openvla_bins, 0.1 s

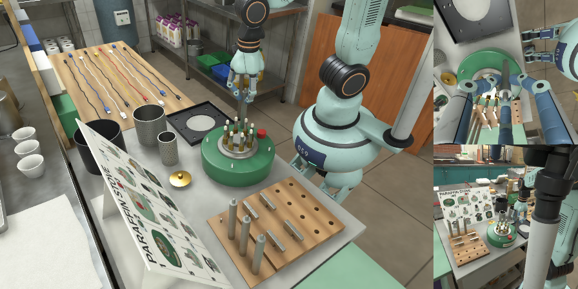R 87 -147 860, 0 77 64, 98 11 -14, 16, tips 0 -16 147, 13 7 147, -14 8 147. Base. Camera 627, 0 -77 -64

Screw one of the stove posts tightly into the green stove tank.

128 128 128 128 128 128 0 128 138 123 118 122 121 141 121 121 128 128 128
